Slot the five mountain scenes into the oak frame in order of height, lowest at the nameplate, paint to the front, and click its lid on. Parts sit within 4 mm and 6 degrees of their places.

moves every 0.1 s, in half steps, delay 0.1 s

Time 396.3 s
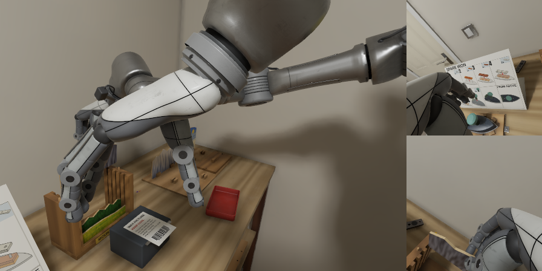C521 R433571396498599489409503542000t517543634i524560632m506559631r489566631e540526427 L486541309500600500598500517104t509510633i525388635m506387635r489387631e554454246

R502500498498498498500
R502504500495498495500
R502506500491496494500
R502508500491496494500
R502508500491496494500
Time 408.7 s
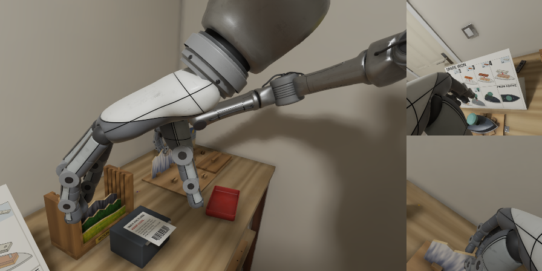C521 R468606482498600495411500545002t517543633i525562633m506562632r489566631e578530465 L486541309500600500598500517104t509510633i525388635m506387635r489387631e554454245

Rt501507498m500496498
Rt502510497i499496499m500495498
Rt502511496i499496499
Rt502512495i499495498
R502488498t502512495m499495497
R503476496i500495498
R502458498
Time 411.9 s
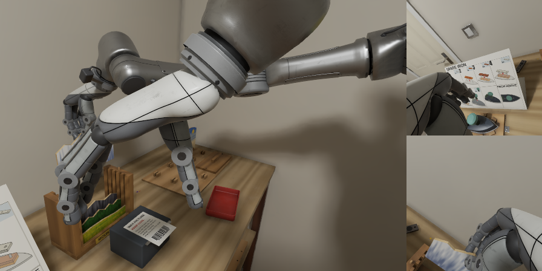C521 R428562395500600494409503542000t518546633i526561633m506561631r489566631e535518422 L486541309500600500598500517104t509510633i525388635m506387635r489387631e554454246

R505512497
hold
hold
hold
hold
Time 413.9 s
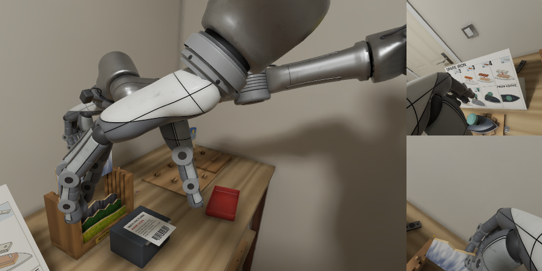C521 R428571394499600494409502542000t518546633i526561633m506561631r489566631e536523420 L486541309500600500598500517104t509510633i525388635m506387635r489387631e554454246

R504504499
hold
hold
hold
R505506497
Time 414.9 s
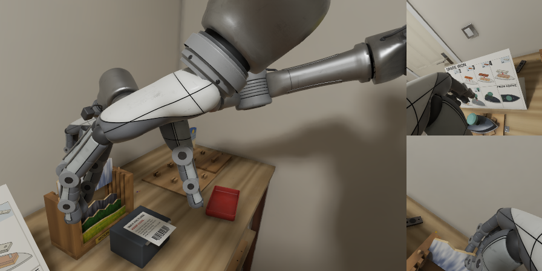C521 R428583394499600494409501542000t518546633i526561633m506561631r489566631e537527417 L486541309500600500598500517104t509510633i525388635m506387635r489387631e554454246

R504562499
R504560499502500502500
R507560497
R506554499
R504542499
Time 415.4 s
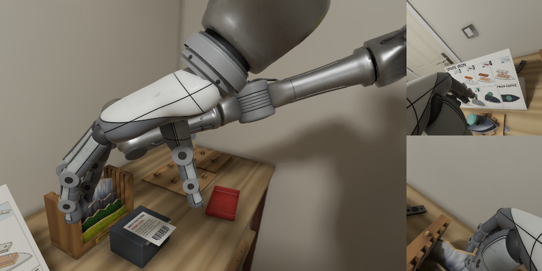C521 R428598394498600494409501542000t518546633i526561633m506561631r489566631e538533412 L486541309500600500598500517104t509510633i525388635m506387635r489387631e554454246

R504528499
R504516499
R507508497
hold
R504498499
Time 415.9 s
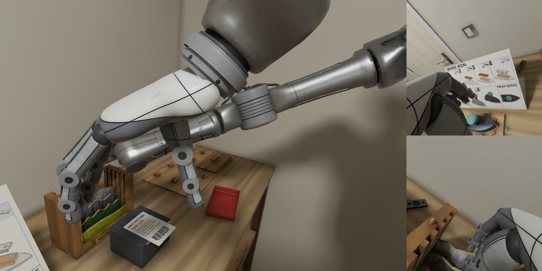C521 R428605394498600494409500542000t518546633i526561633m506561631r489566631e538536408 L486541309500600500598500517104t509510633i525388635m506387635r489387631e554454246

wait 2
Rt502509497i499496499m500496499
Rt501503499i500499500m500499500
Rt500499500i500501500m500501500
Rr500501500
Rt500499500i500501500r500502500
Ri500501500m500501500
hold
Rr500499500
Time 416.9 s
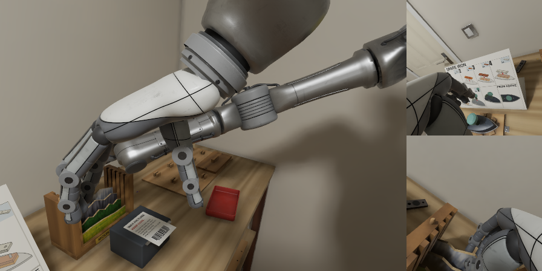C521 R428605394498600494409500542004t517543633i526563634m506563632r489568631e538536407 L486541309500600500598500517104t509510633i525388635m506387635r489387631e554454246

Ri500499500
Rm500499500
Ri500498500m500498500
Rm500497500
hold
R507494497i500499499
R509494497t500500499m500498499
Ri500499500
Rt500501499
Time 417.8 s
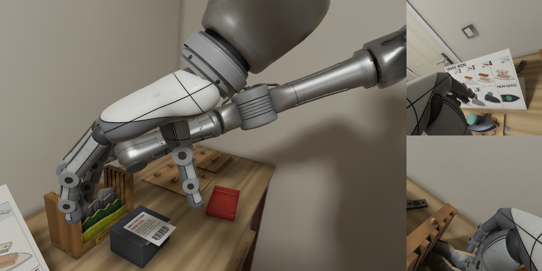C521 R428604394498600494409500542003t517543633i526562633m506561632r489567631e539536408 L486541309500600500598500517104t509510633i525388635m506387635r489387631e554454246

hold
Rt500501500
R506492499t500498501i500501500m500500499r500502500
R506482499t498491501i500506500m500506500r500505500
R506464499t498489501i500509501m500509502
R506442499i499507501m500509503
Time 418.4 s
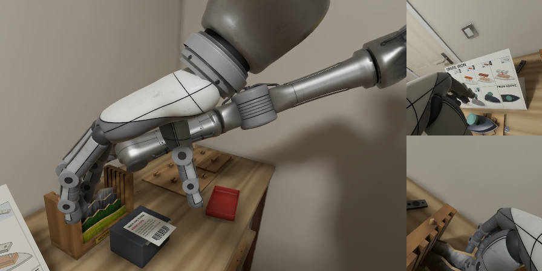C521 R428603394498600494409500542007t517540633i526563634m506562631r489569631e539536409 L486541309500600500598500517104t509510633i525388635m506387635r489387631e554454246

R509424510t499495500i499504501m500505503e494470535
R516414527
R527424553
R540450578500500498500
R547476593
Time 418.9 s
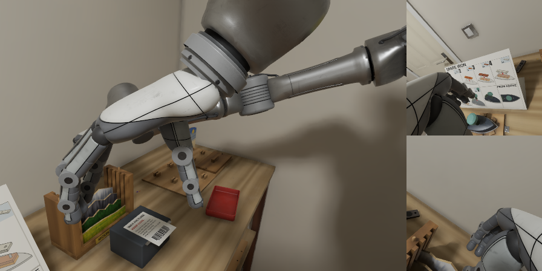C521 R431586400497600495410500543024t515531634i525571635m506571635r489572631e541530423 L486541309500600500598500517104t509510633i525388635m506387635r489387631e554454246

R548492597
R548498599500502498500e541490570
R548502599e542488566
R548502597502500498500e543488560
R548500597e545488556
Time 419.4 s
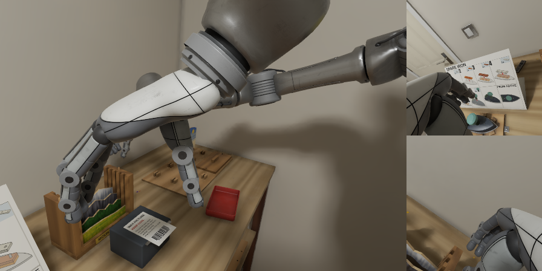C521 R443583425498600495410500543024t515531634i525571635m506571635r489572631e553528445 L486541309500600500598500517104t509510633i525388635m506387635r489387631e554454245

R550500598e546484554
R550500600500502498500e544482550
R548502597e543482544
R548500599e542480542
R548500597502500500500e540478539
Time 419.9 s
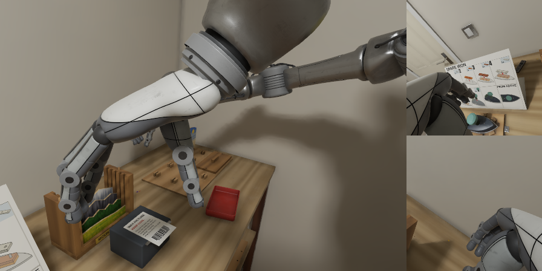C521 R455584451499600496410501544024t515531634i525571635m506571635r489572631e566523460 L486541309500600500598500517104t509510633i525388635m506387635r489387631e554454245

R548500597
R548500597502502500500
R548500597502502498500
R548500597
R548500597
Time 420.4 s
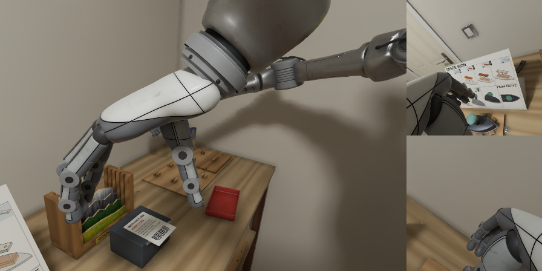C521 R466585477499600498410500544024t515531634i525571635m506571635r489572631e578517471 L486541309500600500598500517104t509510633i525388635m506387635r489387631e554454245

R548500597
R548500597502502500500
R548498597
R548500597502500498500
R546498597502500498500
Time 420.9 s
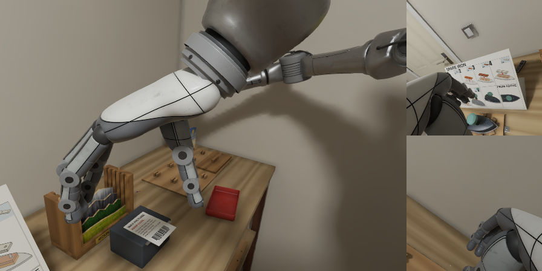C521 R479586506499600498411500545024t515531634i525571635m506571635r489572631e587510476 L486541309500600500598500517104t509510633i525388635m506387635r489387631e554454245

R547500595
R546500587502502500500
R540500576
R531498556
R521496534
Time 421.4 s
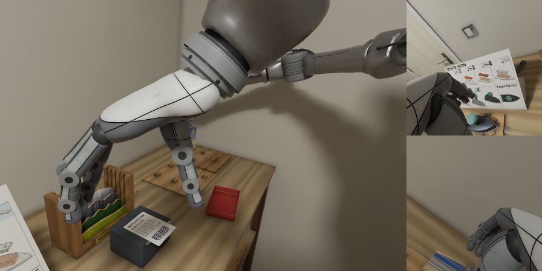C521 R489587527500600499411500545024t515531634i525571635m506571635r489572631e587510476 L486541309500600500598500517104t509510633i525388635m506387635r489387631e554454245

R513498516
R507496505
hold
R505494497502500500500
hold
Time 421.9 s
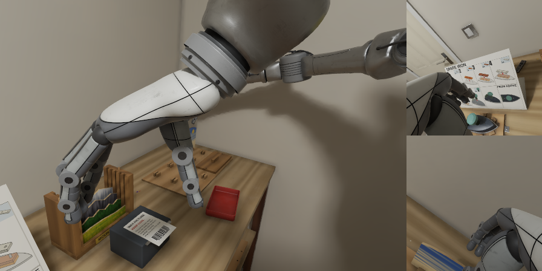C521 R491587533500600499411500545024t515531634i525571635m506571635r489572631e586511476 L486541309500600500598500517104t509510633i525388635m506387635r489387631e554454245

R505496497
R503500496
R503508496
R503520496
R501532494502500500500
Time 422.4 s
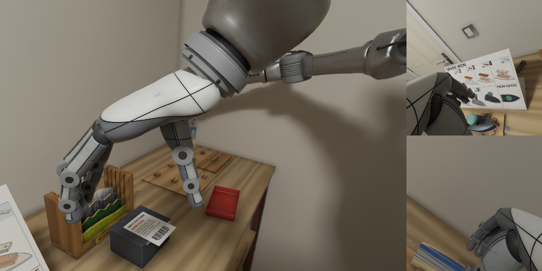C521 R491588533500600500411500545024t515531634i525571635m506571635r489572631e586512475 L486541309500600500598500517104t509510633i525388635m506387635r489387631e554454245

R501538494
R503536496
R505530497
R505522495
R505510495
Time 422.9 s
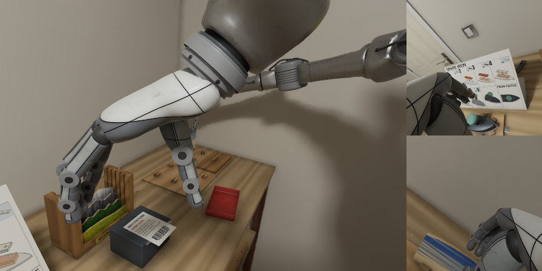C521 R491598533500600500411500545024t515531634i525571635m506571635r489572631e581520471 L486541309500600500598500517104t509510633i525388635m506387635r489387631e554454245

R505502497
hold
R505496495
hold
hold
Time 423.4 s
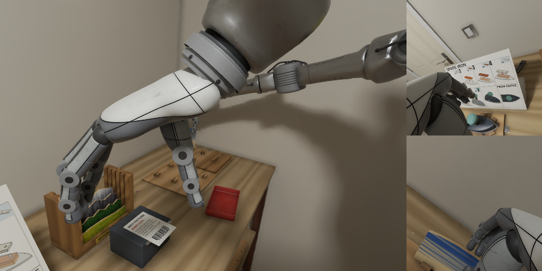C521 R491600533500600500411500545024t515531634i525571635m506571635r489572631e580520471 L486541309500600500598500517104t509510633i525388635m506387635r489387631e554454245

Rt500503501i501497500m501496499r500498501
Rt501504501i501496499m501495498
Rt501505500i501495499m500495498r500497501
Rt501507499i500495499m500495498r500496500
Rt501508499m500496498
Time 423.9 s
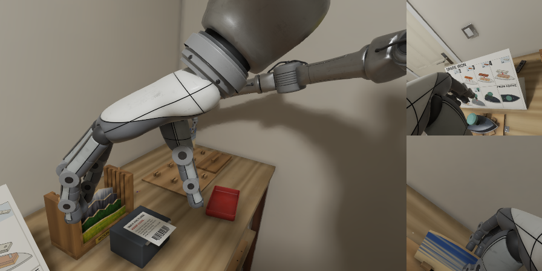C521 R491600533500600500411500545016t516534635i526567634m507566633r489570632e581520471 L486541309500600500598500517104t509510633i525388635m506387635r489387631e554454245

Rt501507499i499496499m500496498r500498499
Rt501507499i499496499m499496499
Rt501507498i499496499
Rt501508498i499496499m500497499
Rt502508498i499496499m500496499
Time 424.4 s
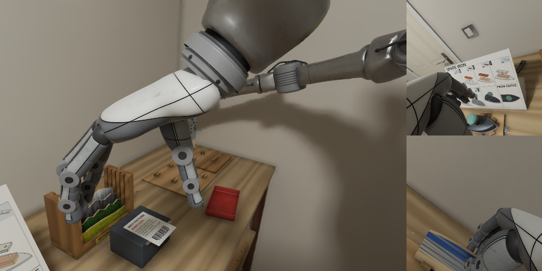C521 R491600533500600500411500545001t517544633i525561633m506561632r489566631e581520471 L486541309500600500598500517104t509510633i525388635m506387635r489387631e554454245

Rt502508497i499495498
Rt502510497m500496498
Rt502511496m500495497
Rt502512495i499495498
Ri500495498
R503494494
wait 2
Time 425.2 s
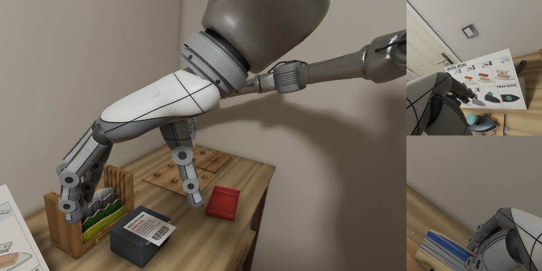C521 R491600533500600500411500545000t518545633i526560633m507560631r489566631e581520471 L486541309500600500598500517104t509510633i525388635m506387635r489387631e554454245

hold
R505486495
R505474495e499482506
R505460495
R503444494
R501432484
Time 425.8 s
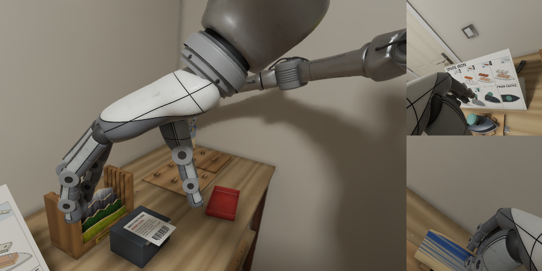C521 R491596532500600501411500545000t518545633i526560633m507560631r489566631e583516473 L486541309500600500598500517104t509510633i525388635m506387635r489387631e554454245

R493424470
R479430444
R467446419
R459460406
R456466403498498500500
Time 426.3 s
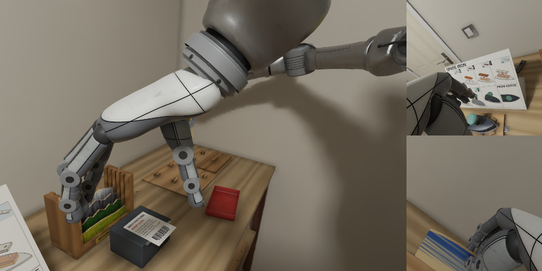C521 R486580522500600501411500545000t518545633i526560633m507560631r489566631e589504478 L486541309500600500598500517104t509510633i525388635m506387635r489387631e554454245

R454466401
R456468401
R456468401
R458468404500498498500
R458468404
